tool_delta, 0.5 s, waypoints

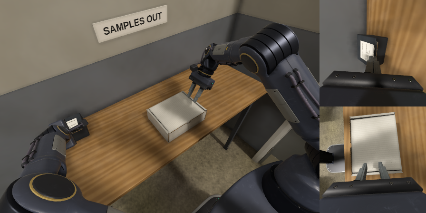R 135 531 558, -39 88 -27, -57 0 83, 33. L -431 550 381, -37 71 60, 37 70 -61, 0. Base. Camera 650, -4 73 69, 100 5 0

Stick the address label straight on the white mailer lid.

R500500500 L499489495501500500500
